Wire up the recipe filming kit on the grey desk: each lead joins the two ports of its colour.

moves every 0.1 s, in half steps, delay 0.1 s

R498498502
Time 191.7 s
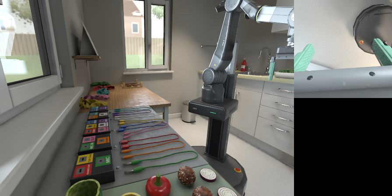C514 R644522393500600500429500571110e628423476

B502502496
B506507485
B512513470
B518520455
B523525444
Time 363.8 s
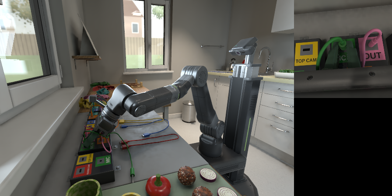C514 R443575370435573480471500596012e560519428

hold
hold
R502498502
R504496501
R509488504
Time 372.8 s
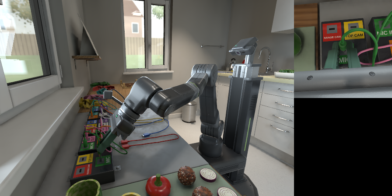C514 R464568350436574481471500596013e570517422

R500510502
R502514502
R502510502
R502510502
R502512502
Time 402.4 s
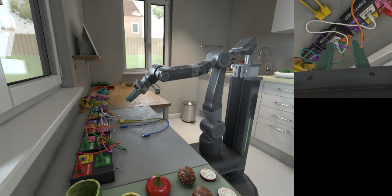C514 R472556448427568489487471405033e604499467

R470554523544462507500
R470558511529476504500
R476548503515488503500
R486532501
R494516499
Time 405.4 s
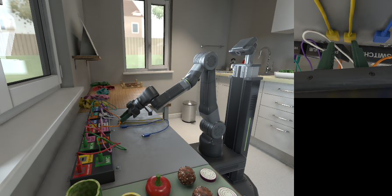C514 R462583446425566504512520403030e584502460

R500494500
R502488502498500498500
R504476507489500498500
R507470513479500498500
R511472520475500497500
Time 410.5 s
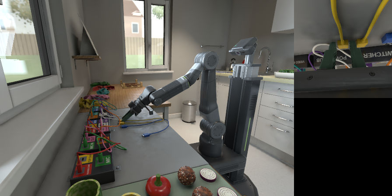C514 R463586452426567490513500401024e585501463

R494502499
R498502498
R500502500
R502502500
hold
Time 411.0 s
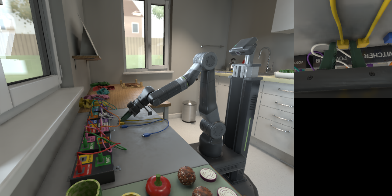C514 R462587452426567490513500401024e584502462

hold
hold
R502502500500502500476
hold
hold
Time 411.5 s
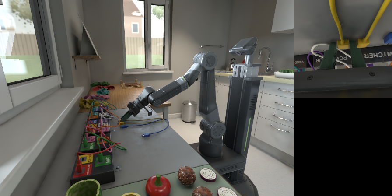C514 R462587452426567491512500401024e584502462

hold
hold
hold
R504488499
R508474500
R518450498494504499500
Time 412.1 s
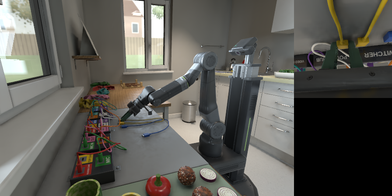C514 R462584452426567491512500401019e586501463

R530432489485512497500
R543426472472524496500
R548430457462534494500
R549438442455538491500
R547444434453538490500
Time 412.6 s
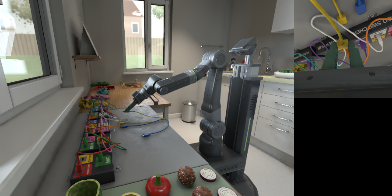C514 R473567443427568490487472405019e602499466

R540448430453540490500
R532450430451542490500
R518454433449544491500
R505454438446548489500
R488456443446550487500
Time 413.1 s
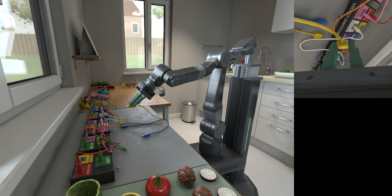C514 R480553425429569487450438440019e605499467

R473460451446550487500
R458466460444550488500
R448470468444552488500
R440476478446552485500
R433482486448550485500
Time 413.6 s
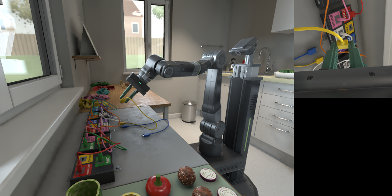C514 R470545415431571485428430499019e596500461

R429488493448550487500
R424496500450552486500
R423504504450550486500
R422512509452550486500
R424522510452550488500
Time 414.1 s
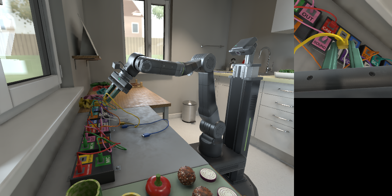C514 R448545414434573483437460566019e574506452

R428534508454550487500
R435550504456548487500
R443566502460542486500
R459576501469530490500
R477574499483518496500
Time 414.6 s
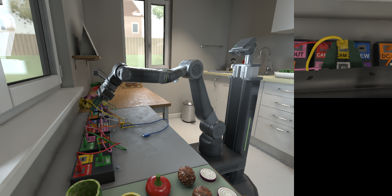C514 R432558415436575481466494594019e560512448

R491556498494508499500
R498536500498502500500
R500518500
hold
hold
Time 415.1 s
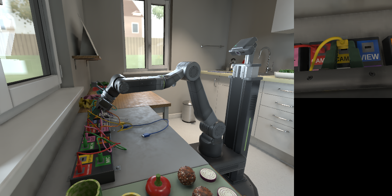C514 R429569415436574481471500596019e556514447

hold
hold
hold
R502496502
hold
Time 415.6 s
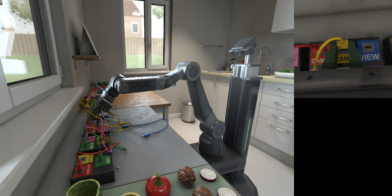C514 R429569415436574481471500596019e556514447

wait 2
R502500502
R502504502
R502508502
R502508500
R502508500
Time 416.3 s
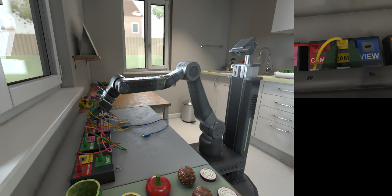C514 R430570415436574481471500596019e557514447

R502508502
R500508502
R500508502
R502510500
R502510500
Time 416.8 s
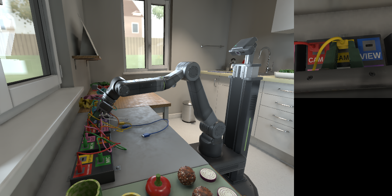C514 R430573415436574481471500596019e556514447

R502510500
R502514502
R502518502
R502520502
R502522500
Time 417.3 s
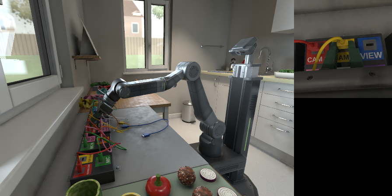C514 R430574415435573480471500596019e556514447

R502524500
R502518500
R502520502
R502522502
hold
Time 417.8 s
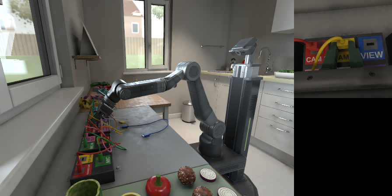C514 R430575415434573480471500596019e556514447

hold
R502510500501500496500
R502500500500500500511
R502498500
hold
hold
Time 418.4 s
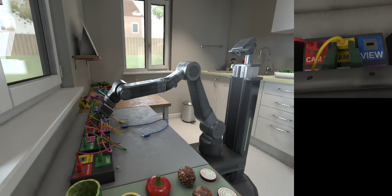C514 R430575415434572480471500596022e557514447

R504496501
R511488504
R520476506
R537456510
R555438517
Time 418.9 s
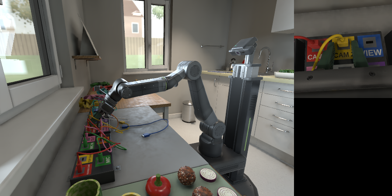C514 R432573415434573480471500596030e559513448

R575420523502498502500
R583414525507494503500
R572424521522476507500
R552446515539458512500
R533462509550448514500
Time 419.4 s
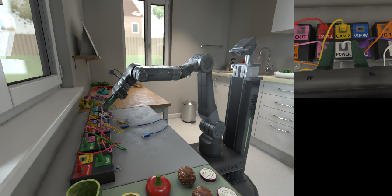C514 R451552421433572480460487591030e581503456

R524468507555444517500
R518474506555442517500
R515478505555442517500
R513482505557444518500
R516484507557444518500
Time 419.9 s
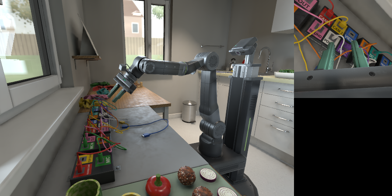C514 R456545423432571481429443541030e586502458

R518488508557442516500
R519492510557442516500
R523494509557444518500
R525498511557444518500
R527504512559444516500
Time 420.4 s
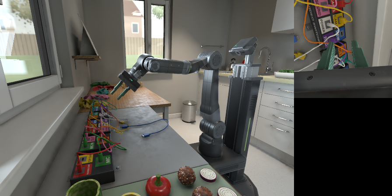C514 R461543425430569482438429467030e592500461

R528508514559444516503
R528514514559446516500
R528520516556446514500
R530528516556446514500
R528538516556448514500
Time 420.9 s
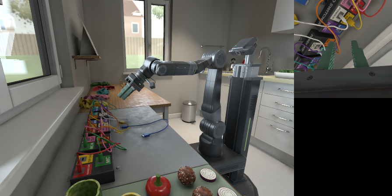C514 R469547429429568483480457412033e600499465

R523554513554452513500
R517568513548456512500
R508578508535468509500
R497576505522482506500
R492560500511492502500
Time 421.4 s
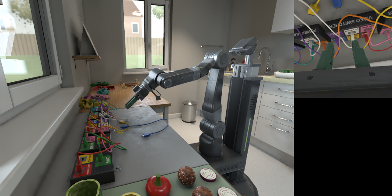C514 R473564432428567484519497402033e600499465

R493536497
R498518498
hold
hold
hold
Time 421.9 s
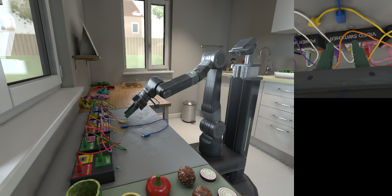C514 R472571432428567485521500402033e597500464

R498506500
R494516499
R491534498
R489548498
R490554500
R494552499
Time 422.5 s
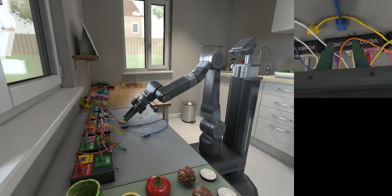C514 R469579431428567485521500402033e591501461

R498538500498500502500
R500524500
R502512500
R502502500500500500467
hold
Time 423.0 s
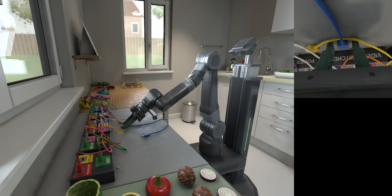C514 R469587431427566484521500402033e588501460

hold
hold
hold
hold
hold
hold
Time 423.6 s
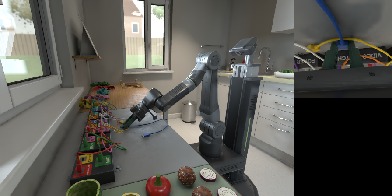C514 R469587431427567484521500402019e588501460

R502488500
R504472501498502500500
R511450504491508498500
R516434507483516496500
R514428509467528491500
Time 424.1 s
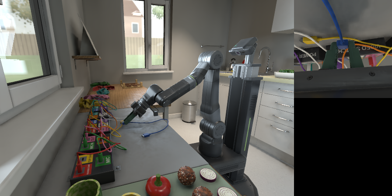C514 R471577432427567484515493401019e594500462

R508432510454542487500
R500438510448550485500
R495442507443552484500
R487446507443552484500
R481450506446554485500
